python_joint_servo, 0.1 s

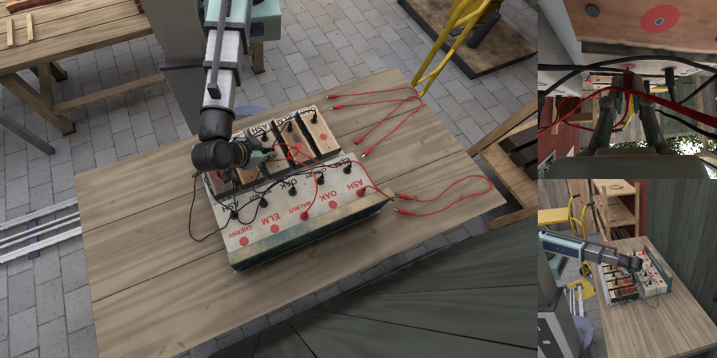R joints 102 79 79 79 34 -110 -130, 62 -511 906, 61 36 -70, -50 86 0, 12. Torso joints 696. Base. Camera 14 -905 1606, 5 41 -91, 99 -13 -1
arm.servo_j([1.783, 1.375, 0.079, 0.079, 0.589, -1.911, -2.266])
arm.gripper.move(0.012)
torso.move(0.696)
base.move(0.000, 0.000, 0.000)

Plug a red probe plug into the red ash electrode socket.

arm.servo_j([1.782, 1.370, 0.079, 0.079, 0.586, -1.906, -2.269])
arm.gripper.move(0.000)
